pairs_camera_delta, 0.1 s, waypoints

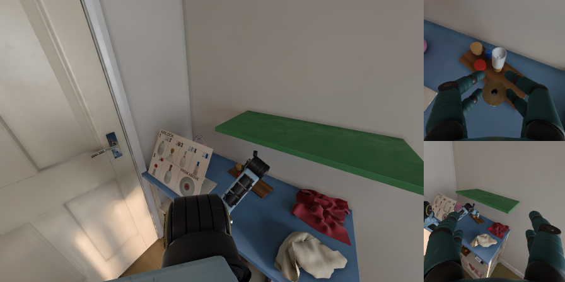R 334 148 -70, 11 -38 92, 98 -9 -16, 112, tips 19 -66 131, 19 66 131, -19 66 131, -19 -66 131. L 210 167 741, 17 30 94, 97 10 -21, 31, tips 19 24 131, 19 -24 131, -19 -27 132, -19 27 132. Base. Head 79 28. Camera 622, 0 -88 -47

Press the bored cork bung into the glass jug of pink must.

R: position x=+0 y=+0 z=+0 rotation rx=+0.0 ry=+0.1 rz=+0.0 | L: position x=-34 y=-9 z=-24 rotation rx=-1.7 ry=+11.7 rz=+5.8 grip=-1 thumb thumb_x=+0 thumb_y=-1 thumb_z=+0 index index_x=+0 index_y=+0 index_z=+0 middle middle_x=+0 middle_y=+16 middle_z=-4 ring ring_x=+0 ring_y=-17 ring_z=-5 | base forward=+0 left=+0 turn_left=+0.0 | head pan=-0.2 tilt=+0.0
